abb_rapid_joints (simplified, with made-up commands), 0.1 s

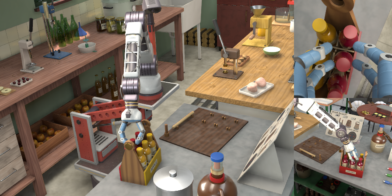R joints 65 32 98 -1 22 91, 582 -625 169, 19 -43 -88, -91 -42 0, 35, tips 18 -26 146, 18 25 147, -18 25 146, -18 -25 146. Torso joints 385. Base. Camera 1475 -1805 1110, -50 75 -44, 85 52 -8
MoveAbsJ [64.9,32.0,98.1,-1.0,22.0,91.3], v10, fine, tool0;
g_MoveTo 35.1;
Set_thumb [18.2,-25.7,146.3];
Set_index [18.4,25.5,146.7];
Set_middle [-18.4,24.7,146.3];
Set_ring [-18.4,-24.6,146.2];
Set_torso [384.7];
Set_base [0.0,0.0,0.0];

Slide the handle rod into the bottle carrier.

MoveAbsJ [64.8,30.6,97.3,-1.0,24.3,91.4], v60, fine, tool0;
g_MoveTo 34.7;
Set_thumb [18.2,-25.4,146.6];
Set_index [18.4,25.4,146.8];
Set_middle [-18.4,24.3,146.4];
Set_ring [-18.4,-24.2,146.3];
Set_base [0.0,-0.1,0.0];
